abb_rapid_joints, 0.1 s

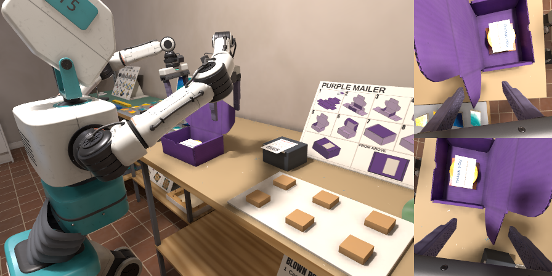R joints 115 17 -93 58 108 -99 -48, 570 -107 187, 8 9 -99, 100 2 9, 113. L joints 121 25 -105 62 117 -96 -53, 565 173 188, 7 -9 -99, -100 0 -7, 84. Torso joints 206. Base. Camera -133 -814 460, 60 72 -35, 74 -66 -8
T_ROB_R: MoveAbsJ [114.5,16.8,-92.5,57.8,108.3,-99.1,-48.2], vmax, fine, tool0;
T_ROB_R: g_MoveTo 113.3;
T_ROB_L: MoveAbsJ [120.8,25.0,-104.5,62.2,116.8,-95.8,-53.3], vmax, fine, tool0;
T_ROB_L: g_MoveTo 83.6;
Set_torso [205.5];
Set_base [0.0,0.0,0.0];

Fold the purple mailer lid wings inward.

T_ROB_R: MoveAbsJ [114.4,16.9,-92.5,58.1,108.1,-98.8,-47.9], vmax, fine, tool0;
T_ROB_L: MoveAbsJ [120.7,25.3,-104.5,62.6,116.6,-95.4,-53.0], vmax, fine, tool0;
Set_base [0.0,-0.1,0.0];
